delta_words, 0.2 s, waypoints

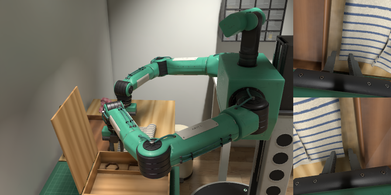R -120 780 1264, 1 100 0, -99 1 12, 30. L -146 780 1046, 0 100 -1, 99 0 -11, 30. Base. Camera 1575, -1 44 90, 100 2 0

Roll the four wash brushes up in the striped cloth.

R down 3 L left 1 down 3 B500500500
